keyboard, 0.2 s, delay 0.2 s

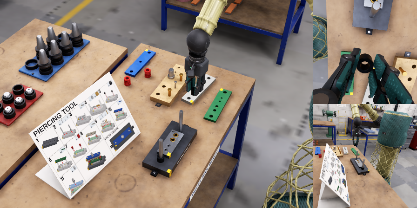R 155 1188 1365, 1 100 1, -78 0 62, 27. Base. Camera 1387, 0 68 73, 100 0 0

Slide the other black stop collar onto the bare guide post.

> a18 f1 s28 q3 x26
